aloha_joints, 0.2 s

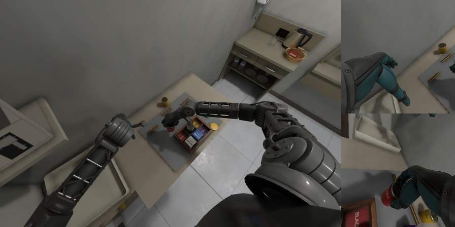R joints 9 57 -39 100 69 -37 -29, 446 -274 148, 1 0 -100, 66 75 1, 51, tips 15 13 124, 24 79 126, 7 79 126, -10 41 57. L joints 62 18 -77 102 30 -85 68, 517 -50 357, 0 0 -100, -98 18 0, 96, tips 15 12 123, 21 -106 124, 4 -106 125, -13 -107 122. Torso joints 562. Base. Camera 207 -45 927, 34 -33 -88, -69 -72 0
[1.076, 0.315, -1.336, 1.785, 0.525, -1.482, 1.180, 1.00, 0.015, 0.012, 0.123, 0.021, -0.106, 0.124, 0.004, -0.106, 0.125, -0.013, -0.107, 0.122, 0.150, 0.999, -0.686, 1.750, 1.200, -0.645, -0.511, 0.53, 0.015, 0.013, 0.124, 0.024, 0.079, 0.126, 0.007, 0.079, 0.126, -0.010, 0.041, 0.057, 0.562, 0.000, 0.000, 0.000]

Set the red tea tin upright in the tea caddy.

[1.076, 0.314, -1.337, 1.784, 0.524, -1.482, 1.180, 1.00, 0.015, 0.012, 0.123, 0.021, -0.106, 0.124, 0.004, -0.106, 0.125, -0.013, -0.107, 0.122, 0.021, 1.132, -0.655, 1.865, 1.216, -0.561, -0.465, 0.38, 0.015, 0.023, 0.124, 0.024, 0.075, 0.125, 0.007, 0.073, 0.124, -0.011, 0.042, 0.056, 0.562, 0.000, 0.000, 0.000]
